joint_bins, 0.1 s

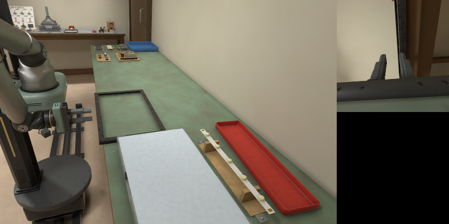R joints 101 57 8 136 85 83 -102, 249 -298 14, 100 -1 0, 0 0 -100, 25. Torso joints 440. Base. Camera 279 -1102 461, 31 82 -48, 94 -33 6

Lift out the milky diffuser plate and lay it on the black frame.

126 124 129 118 129 128 142 33 128 128 128 128
